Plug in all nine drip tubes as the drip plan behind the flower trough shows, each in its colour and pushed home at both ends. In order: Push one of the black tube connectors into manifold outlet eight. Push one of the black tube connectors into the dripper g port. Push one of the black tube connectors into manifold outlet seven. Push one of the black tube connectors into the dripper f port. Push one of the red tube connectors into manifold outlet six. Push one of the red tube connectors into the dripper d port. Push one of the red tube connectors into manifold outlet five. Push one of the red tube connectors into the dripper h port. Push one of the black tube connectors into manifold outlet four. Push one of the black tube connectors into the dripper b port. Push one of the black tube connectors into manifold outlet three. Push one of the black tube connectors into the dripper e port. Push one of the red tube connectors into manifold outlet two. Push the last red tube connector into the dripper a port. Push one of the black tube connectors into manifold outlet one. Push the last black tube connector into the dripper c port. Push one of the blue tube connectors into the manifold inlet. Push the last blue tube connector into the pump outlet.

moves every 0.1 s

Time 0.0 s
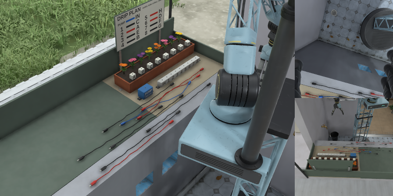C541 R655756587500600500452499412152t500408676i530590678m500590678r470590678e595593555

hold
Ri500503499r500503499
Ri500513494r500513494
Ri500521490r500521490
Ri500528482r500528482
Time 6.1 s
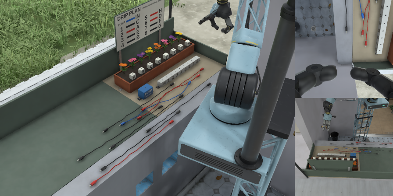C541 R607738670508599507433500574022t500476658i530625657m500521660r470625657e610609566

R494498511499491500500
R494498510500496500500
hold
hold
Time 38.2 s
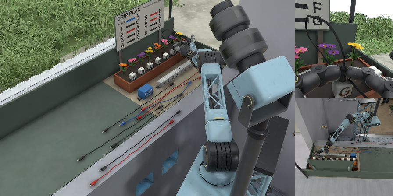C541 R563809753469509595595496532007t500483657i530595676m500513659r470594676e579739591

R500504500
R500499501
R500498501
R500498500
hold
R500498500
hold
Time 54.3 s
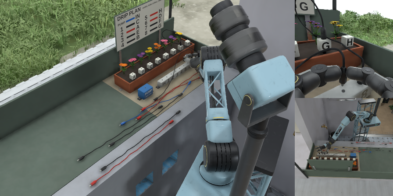C541 R581821732479511597598500521006t500484657i530607671m500513660r470594676e581730587

R502502498
R503505498500499501500
R502506499
R501507499
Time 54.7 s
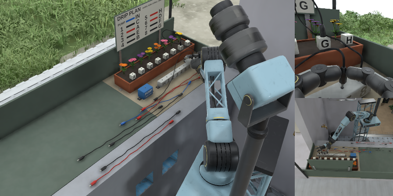C541 R582823732478510597598501522006t500484657i530607671m500513660r470594676e582731587

R499506499
R499505500
R500505500
R500505499
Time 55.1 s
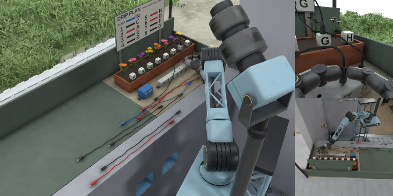C541 R582825732478510597598501522006t500484657i530607671m500513660r470594676e582732588

hold
hold
hold
R500506500e495505502
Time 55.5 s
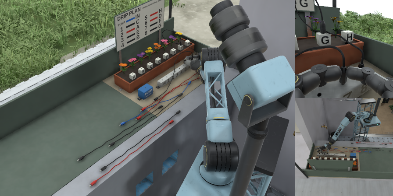C541 R582825732478510597598501522006t500484657i530607671m500513660r470594676e583732588

R500508500e495506502
R499510500e498507503
R500511500
R500512500
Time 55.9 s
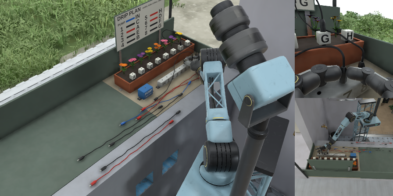C541 R582826732478510597598501522006t500484657i530607671m500513660r470594676e581734589

R500513500
hold
hold
R500504500
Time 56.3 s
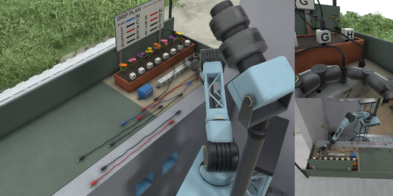C541 R582827732478510597598501522006t500484657i530607671m500513660r470594676e582735589

R500499500
R500498500
hold
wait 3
R500497500
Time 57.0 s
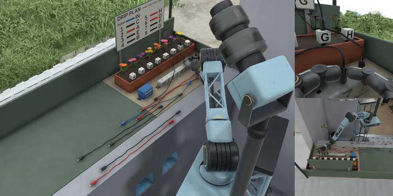C541 R582827732478510597598501522006t500484657i530607671m500513660r470594676e582734589

hold
hold
R500499500
R500501500t500512493m500479487
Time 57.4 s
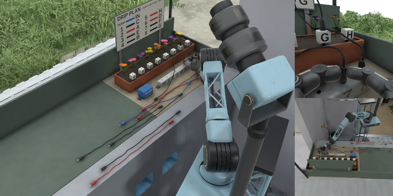C541 R582827732478510597598501522006t500484657i530607671m500513660r470594676e582734589

Rt500504498m500492496
R500500500t500499500m500499500
R500499500m500501500
Rt500499500
R500498500
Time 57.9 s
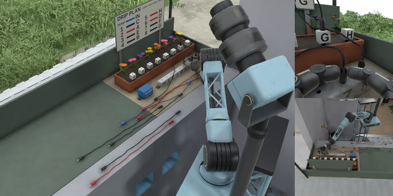C541 R582827732478510597598501522010t500482657i530607671m500515661r470594676e582734589

R500497498t500497500m500502500
R502495490t500493500i500506496m500507499r500510495
R505493479t500492501i500509493m500508499r500519489
R507486470497502501500t500496501m500505500r500520488
